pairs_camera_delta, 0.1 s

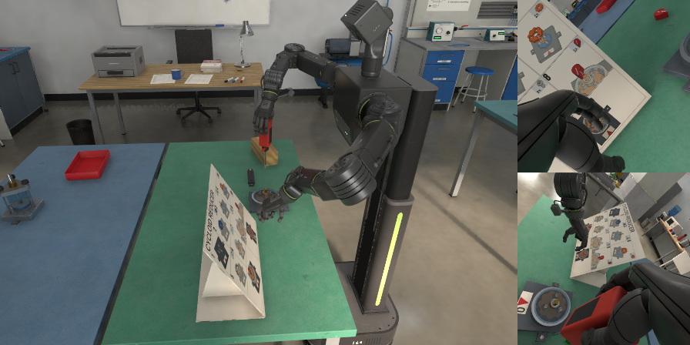R 32 -164 1378, 0 85 52, -38 48 -79, 36, tips 13 10 105, 19 58 106, 3 59 105, -11 59 102, -23 54 92. L 44 162 1220, 0 86 51, 99 5 -9, 42, tips 12 -12 104, 20 -67 105, 5 -67 105, -8 -34 55, -18 -33 50. Base. Camera 854, 0 -86 -51

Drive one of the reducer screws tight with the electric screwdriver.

R: position x=+24 y=+43 z=-45 rotation rx=-0.7 ry=-7.7 rz=-4.7 grip=-14 thumb thumb_x=+0 thumb_y=+34 thumb_z=-10 index index_x=-2 index_y=-20 index_z=-6 middle middle_x=+1 middle_y=-10 middle_z=-4 ring ring_x=+1 ring_y=-5 ring_z=-1 little little_x=+0 little_y=+0 little_z=+0 | L: position x=+0 y=+0 z=+0 rotation rx=+0.1 ry=+0.0 rz=+0.0 grip=+1 thumb thumb_x=+0 thumb_y=+0 thumb_z=+0 index index_x=+0 index_y=+0 index_z=+0 middle middle_x=+0 middle_y=+0 middle_z=+0 ring ring_x=+0 ring_y=+0 ring_z=-1 little little_x=+0 little_y=+0 little_z=+0
